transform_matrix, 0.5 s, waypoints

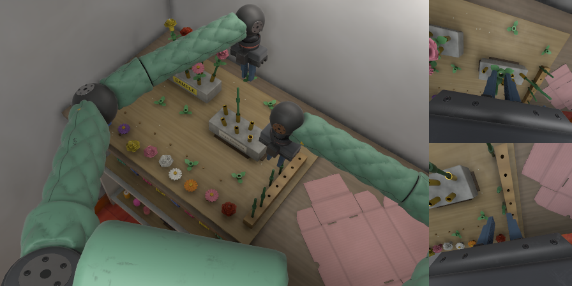R 688 -33 964, 1 3 -100, -36 -93 -3, 27. L 936 124 1029, -8 -7 -99, -36 -93 9, 17. Base. Camera 6 -60 2017, 54 17 -83, 31 -95 0
right matrix: 0.932 -0.363 0.013 0.688 -0.363 -0.931 0.026 -0.033 0.003 -0.028 -1.000 0.964; gripper: 0.027
left matrix: 0.929 -0.360 -0.081 0.936 -0.366 -0.928 -0.067 0.124 -0.051 0.092 -0.994 1.029; gripper: 0.017
base: 0.000 0.000 0.000

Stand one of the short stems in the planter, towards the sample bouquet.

right matrix: 0.932 -0.363 0.007 0.678 -0.363 -0.932 -0.002 -0.034 0.007 -0.001 -1.000 0.945
left matrix: 0.929 -0.353 -0.110 0.901 -0.363 -0.927 -0.092 0.154 -0.070 0.125 -0.990 1.054; gripper: 0.016
